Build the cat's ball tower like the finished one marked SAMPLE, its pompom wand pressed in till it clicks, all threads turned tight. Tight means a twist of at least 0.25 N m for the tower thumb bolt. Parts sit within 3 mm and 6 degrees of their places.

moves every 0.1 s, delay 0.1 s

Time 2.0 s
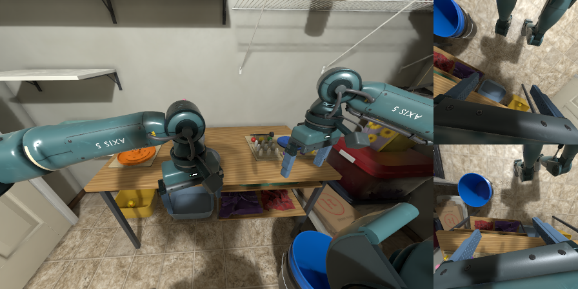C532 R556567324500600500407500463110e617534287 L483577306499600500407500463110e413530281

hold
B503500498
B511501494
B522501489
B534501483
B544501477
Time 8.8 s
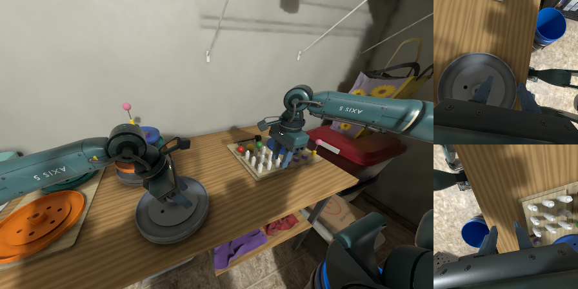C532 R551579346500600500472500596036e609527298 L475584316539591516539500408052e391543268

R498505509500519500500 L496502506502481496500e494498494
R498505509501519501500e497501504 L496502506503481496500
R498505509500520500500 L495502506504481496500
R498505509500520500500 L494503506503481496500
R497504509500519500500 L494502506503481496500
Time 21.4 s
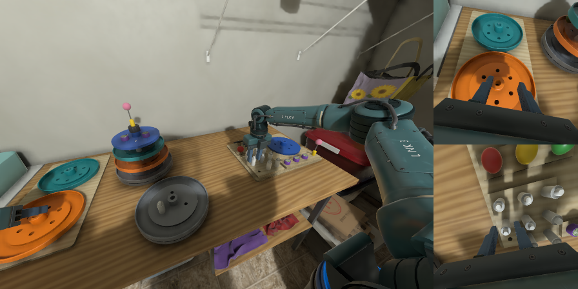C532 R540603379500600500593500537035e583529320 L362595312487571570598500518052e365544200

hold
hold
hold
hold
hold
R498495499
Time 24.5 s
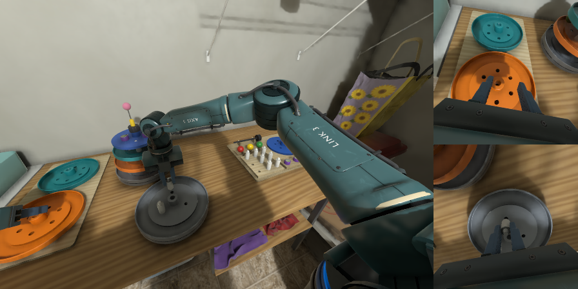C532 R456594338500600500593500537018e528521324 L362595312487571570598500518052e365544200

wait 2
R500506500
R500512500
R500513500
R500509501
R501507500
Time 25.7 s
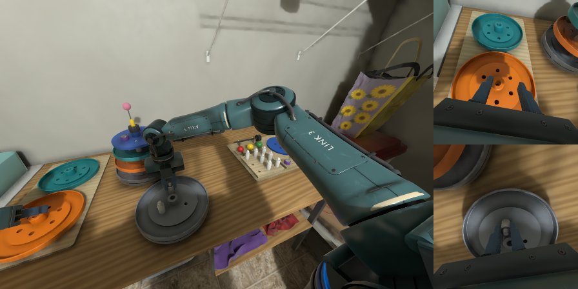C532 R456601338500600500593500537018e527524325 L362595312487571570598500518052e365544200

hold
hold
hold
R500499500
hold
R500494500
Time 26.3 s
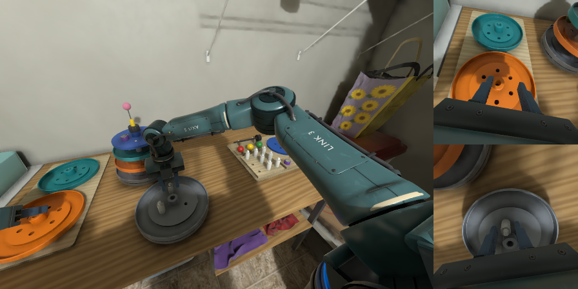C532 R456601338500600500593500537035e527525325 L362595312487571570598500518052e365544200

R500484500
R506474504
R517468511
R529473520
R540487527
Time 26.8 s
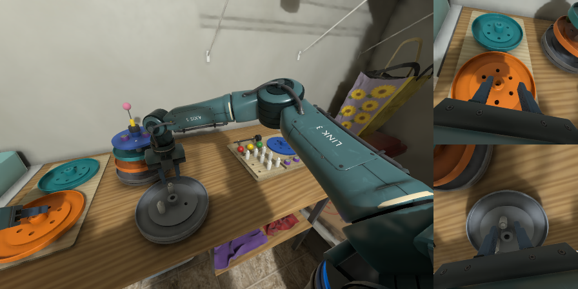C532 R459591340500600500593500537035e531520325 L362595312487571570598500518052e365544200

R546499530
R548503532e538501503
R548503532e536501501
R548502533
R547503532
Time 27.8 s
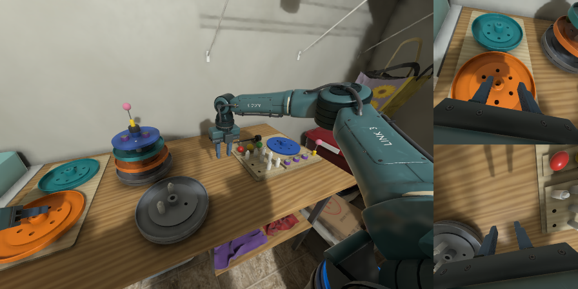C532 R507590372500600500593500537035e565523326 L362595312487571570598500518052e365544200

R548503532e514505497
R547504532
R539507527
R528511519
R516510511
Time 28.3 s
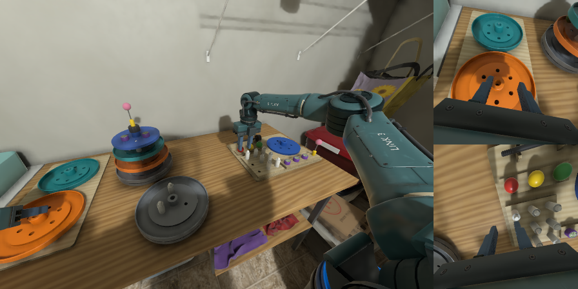C532 R531592388500600500593500537035e571527325 L362595312487571570598500518052e365544200

hold
hold
hold
hold
hold
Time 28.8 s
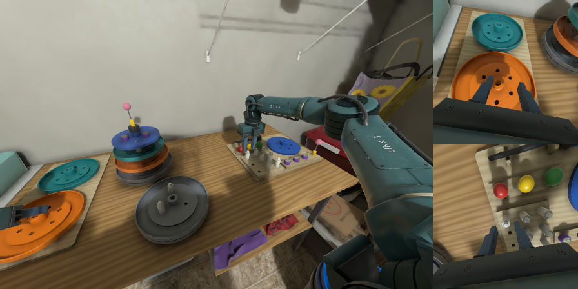C532 R535595390500600500593500537035e571529325 L362595312487571570598500518052e365544200

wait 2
R500508500
R501516500
R501520500
R500517501
R500509500
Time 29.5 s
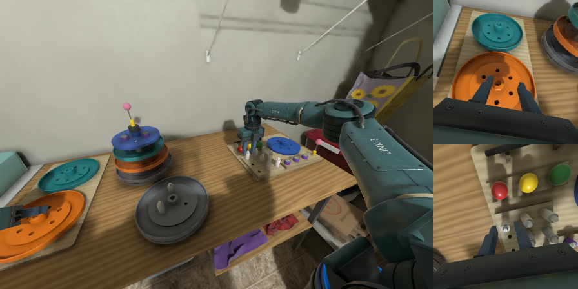C532 R535601390500600500593500537035e571531326 L362595312487571570598500518052e365544200

R500503500
hold
hold
R499500500500500500478
hold
R500500500
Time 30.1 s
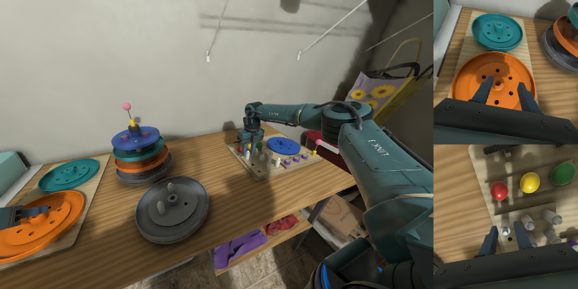C532 R535603390500600500593500537029e571532326 L362595312487571570598500518052e365544200

hold
R500499500
R498491498
R494483494
R484482483
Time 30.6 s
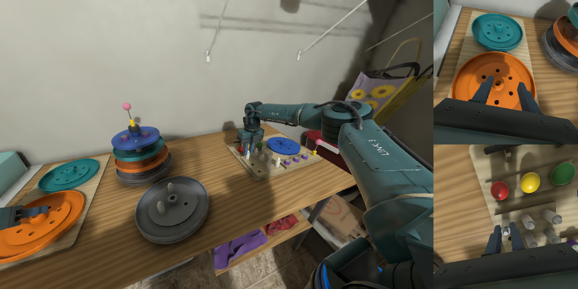C532 R535601390500600500593500537018e571532326 L362595312487571570598500518052e365544200

R473488472
R466493465e503487497
R463496463e499488498
R463497463e496490499
R463498462e494492500
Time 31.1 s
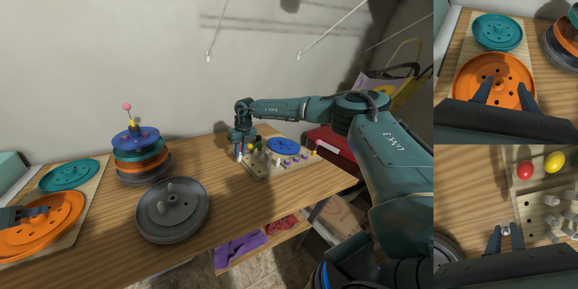C532 R521595376500600501593500537018e573526324 L362595312487571570598500518052e365544200

R463497462e491492501
R463497462e487492502
R464497463e483492503
R463497463
R464497463
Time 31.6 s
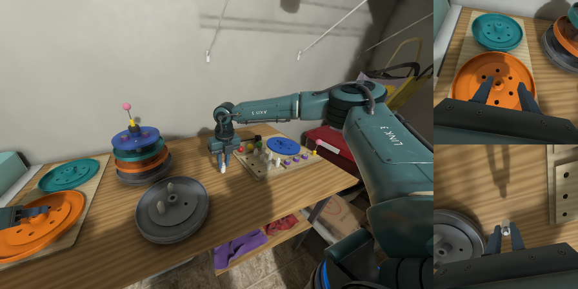C532 R502594357500600501593500537018e568521325 L362595312487571570598500518052e365544200

R463498462
R464497463
R464497464
R464498464
R466500466e467494499
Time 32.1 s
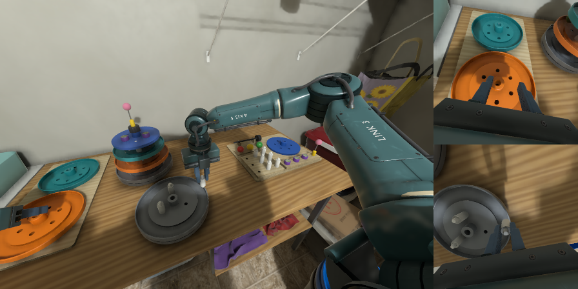C532 R483593337500600501593500537018e555518326 L362595312487571570598500518052e365544200

R474505474e473495498
R484508483e482500499
R493506492499500500500
hold
R500500501
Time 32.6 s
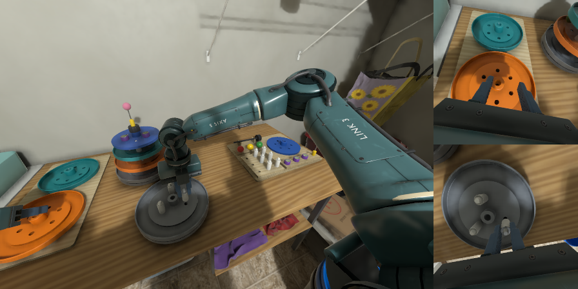C532 R471595326500600500593500537018e543517326 L362595312487571570598500518052e365544200

hold
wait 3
R500506500
R500512500
R500513500
R499510501
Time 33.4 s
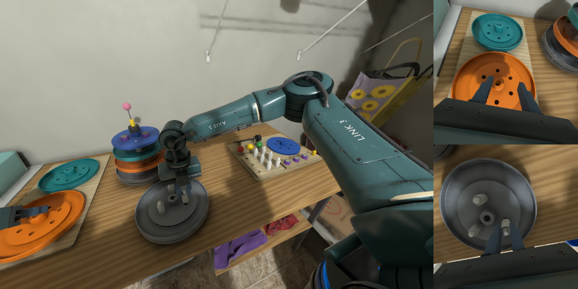C532 R471597326500600500593500537018e543518326 L362595312487571570598500518052e365544200

R499508500
R500507500
R500504500
hold
hold
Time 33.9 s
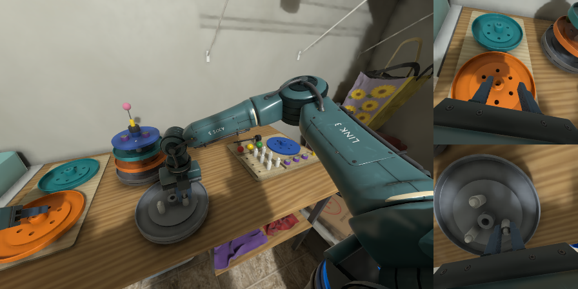C532 R471600326500600500593500537018e542520327 L362595312487571570598500518052e365544200

R500502500500500500527
hold
hold
hold
hold
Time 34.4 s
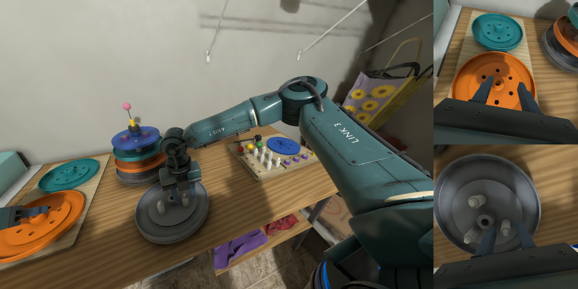C532 R471601326500600500593500537045e542520327 L362595312487571570598500518052e365544200

hold
R500495501
R501485501
R503478509502504500500
R507477524504509501500
R511481539505514502500
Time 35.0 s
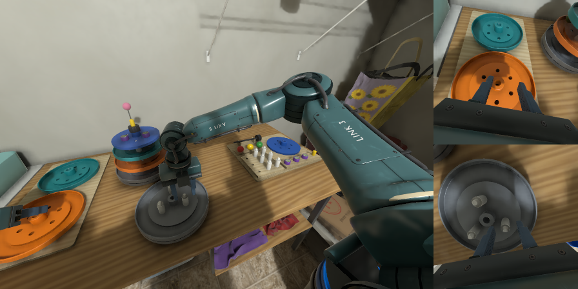C532 R471596327500600501594500535045e543518326 L362595312487571570598500518052e365544200

R514484548505516502500
R515487551505515501500
R515488552505515500500
R516488552506515500500
R517488552506515500500
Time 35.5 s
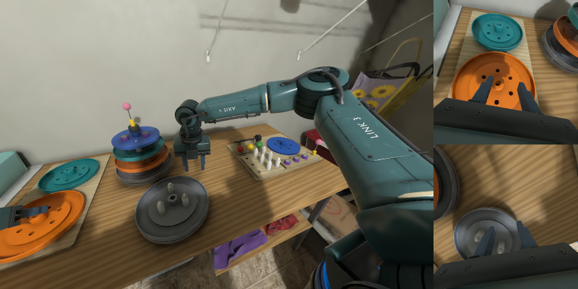C532 R478588351499599510600500510045e549516326 L362595312487571570598500518052e365544200

R517488553506515500500e498498499
R516488552506515500500
R515488552506515499500
R516490551506515499500
R514495543505513499500
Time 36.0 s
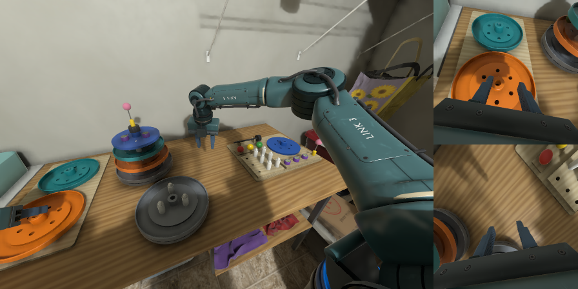C532 R487581378504598520598500483045e547516326 L362595312487571570598500518052e365544200

R510501531504509499500
R505505518502505499500
R502503508
hold
R500500499501500500500
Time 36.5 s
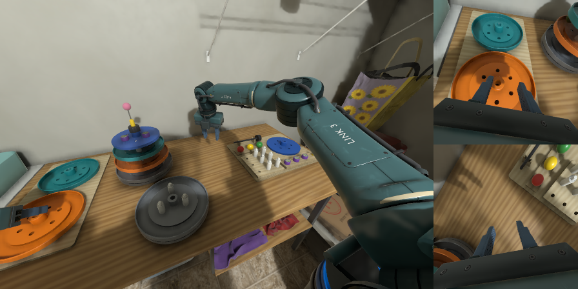C532 R492581392508597524595500469045e541521327 L362595312487571570598500518052e365544200

hold
hold
hold
hold
R512503506500495500500
R526506512501490500500
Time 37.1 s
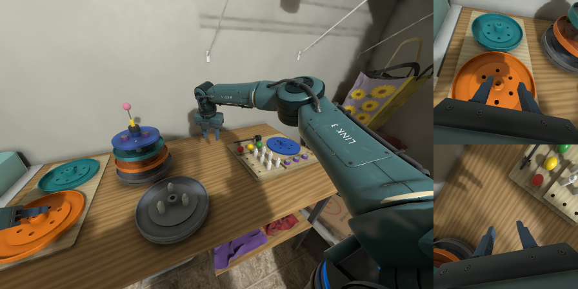C532 R492581392508597525595500469045e541520327 L362595312487571570598500518052e365544200

R540510517502485500500
R546512519503482500500
R549513521503481500500
R549513522503480500500
R550513522503480500500
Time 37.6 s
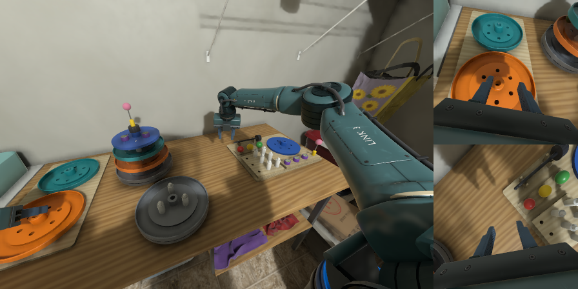C532 R511586401501596529600500495045e558523327 L362595312487571570598500518052e365544200

R550513521503480500500
R548513520503481500500
R546515519502482500500
R535516515502486500500
R523515510502491501500
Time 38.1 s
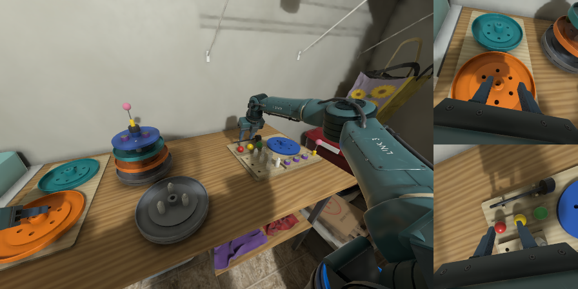C532 R537593411490594532596500529045e572532326 L362595312487571570598500518052e365544200

R510509505501495500500
hold
R499500500
hold
hold
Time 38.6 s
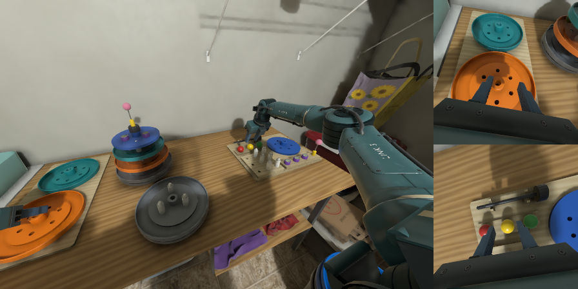C532 R543597414487594532593500537045e573536326 L362595312487571570598500518052e365544200

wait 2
R501508500
R501517499
R501521499
R501519500
R500516500
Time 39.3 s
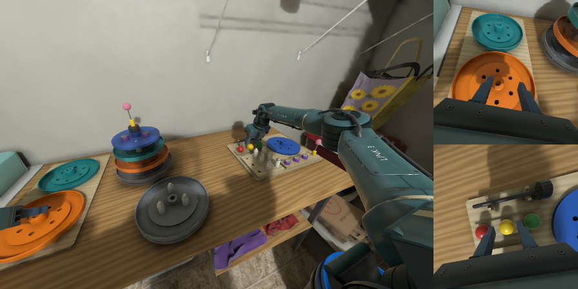C532 R543603414488594532593500537045e573538326 L362595312487571570598500518052e365544200

R500513500
R500508500
hold
hold
hold
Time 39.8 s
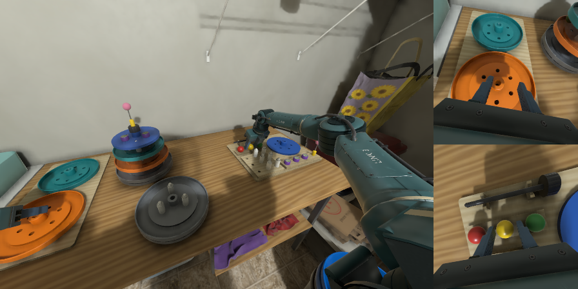C532 R543608414488594532593500537045e572541326 L362595312487571570598500518052e365544200

R500500500500500500485
hold
hold
hold
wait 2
R500494499500501500500e501493499
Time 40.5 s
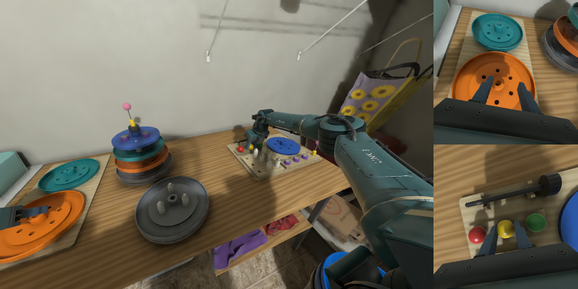C532 R543608414487594532593500537034e572541326 L362595312487571570598500518052e365544200

R498483497e505486497
R490475488500502500500
R480477473500504500500
R471485461500505500500
R467491456499505500500
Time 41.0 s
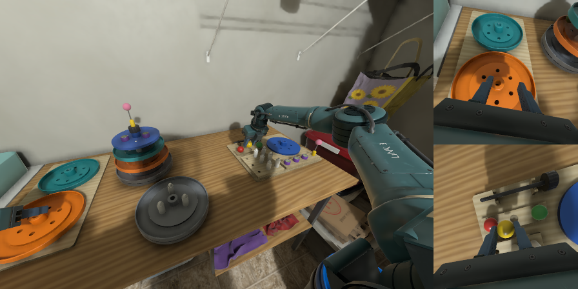C532 R537600406489594533594500533034e577534324 L362596312487571570598500518052e365544200

R466494454499505500500
R466495454499505500500
R466496454500505500500e501485496
R466496455499504500500e495485499
R466496455499504500500
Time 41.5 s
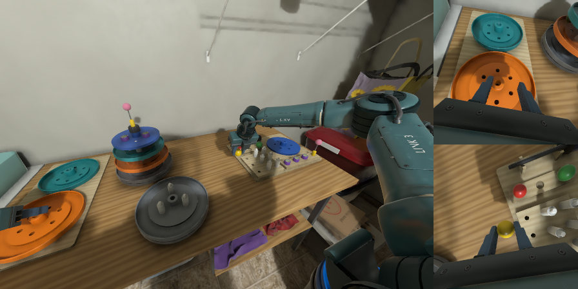C532 R520597383492594534597500525034e582525320 L362595312487571570598500518052e365544200

R467495455499505500500
R466496454500505500500
R466495455500505500500
R466496455499505500500e475487505
R466495455499505500500e471486505
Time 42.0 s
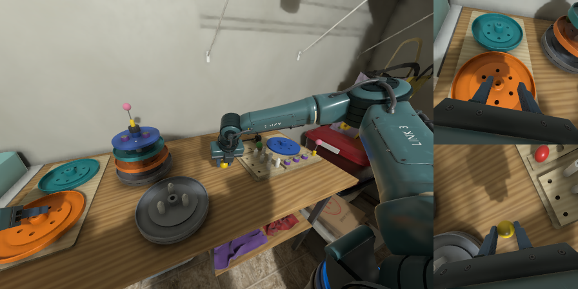C532 R502594359495594534599500517034e576520322 L362595312487571570598500518052e365544200

R466496455500505500500e468487505
R466496455500505500500e465489505
R467496455499504500500e462489503
R467495455499504500500
R466495454500505500500
